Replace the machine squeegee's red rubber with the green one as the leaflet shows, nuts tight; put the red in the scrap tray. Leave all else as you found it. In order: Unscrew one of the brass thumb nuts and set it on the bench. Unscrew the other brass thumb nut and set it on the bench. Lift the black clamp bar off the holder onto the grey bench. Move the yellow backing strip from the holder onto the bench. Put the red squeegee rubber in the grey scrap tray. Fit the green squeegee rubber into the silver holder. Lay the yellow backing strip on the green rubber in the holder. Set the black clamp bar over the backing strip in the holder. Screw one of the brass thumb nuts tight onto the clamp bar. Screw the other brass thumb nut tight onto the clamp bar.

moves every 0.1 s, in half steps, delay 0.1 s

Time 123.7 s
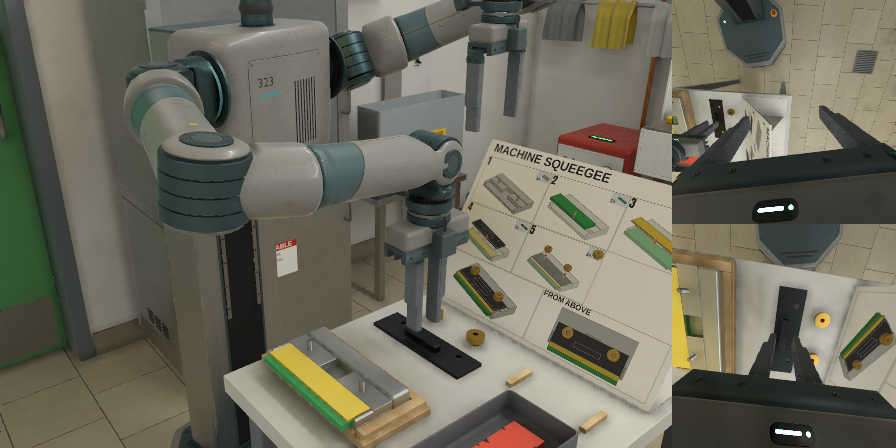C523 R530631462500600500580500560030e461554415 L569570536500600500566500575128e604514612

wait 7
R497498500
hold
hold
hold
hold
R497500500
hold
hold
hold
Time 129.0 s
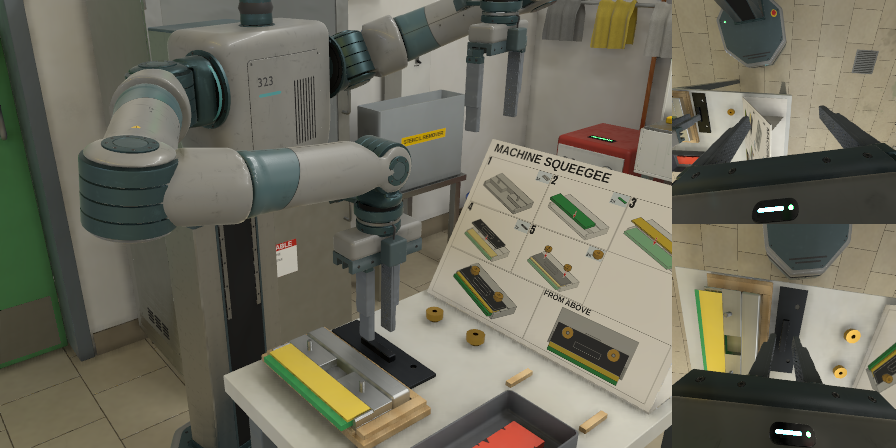C523 R512631457500600500581500558030e442553410 L569570536500600500566500575128e604514612

R497534500
R497536500
R497532500
R499524501
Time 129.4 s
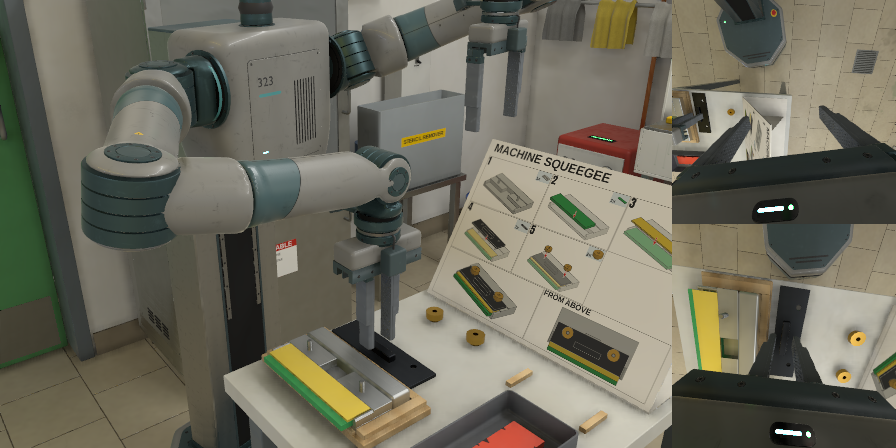C523 R512636457500600500581500558030e442557410 L569570536500600500566500575128e604514612

R499514501
hold
hold
hold
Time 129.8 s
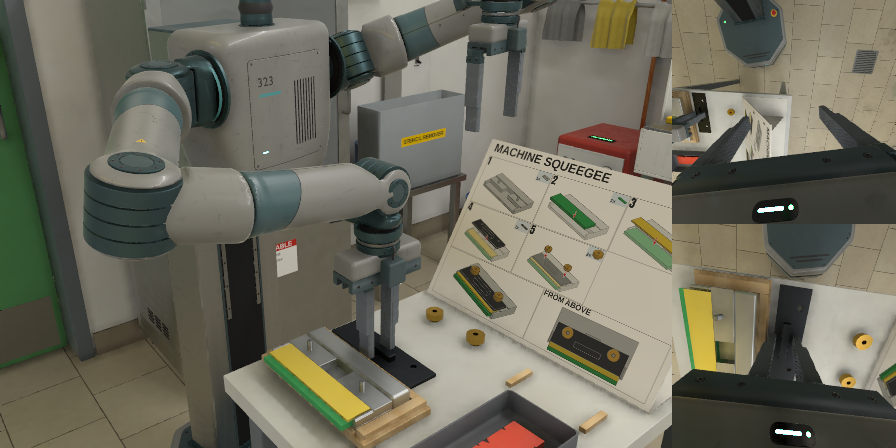C523 R512639457500600500581500559030e442558410 L569570536500600500566500575128e604514612

R499498501500500500470
hold
hold
hold
